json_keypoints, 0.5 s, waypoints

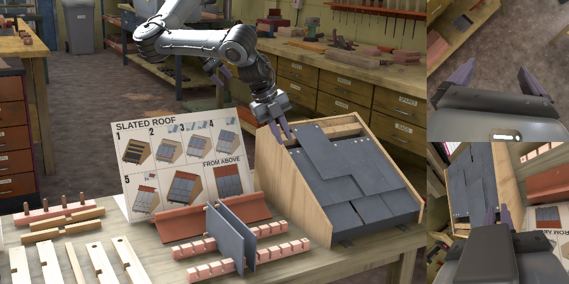R 80 -707 241, 41 -13 -90, -88 20 -42, 16. L 428 382 140, 55 -38 -74, -75 -61 -25, 94. Base. Camera -597 -1732 671, 39 85 -35, 91 -41 1
{"right": {"points": [31.1, -691.9, 350.0, 95.5, -710.6, 248.9, 64.1, -703.6, 233.8]}, "left": {"points": [361.7, 427.4, 229.3, 384.7, 347.4, 125.8, 470.8, 416.6, 154.2]}, "base": [0.0, 0.0, 0.000]}

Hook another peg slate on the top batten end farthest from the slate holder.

{"right": {"points": [-105.4, -727.5, 294.3, -80.3, -778.2, 187.0, -115.8, -778.1, 184.5]}, "left": {"points": [361.7, 427.6, 229.4, 384.8, 347.6, 125.9, 470.8, 416.8, 154.3]}, "base": [-0.1, 0.0, 0.000]}
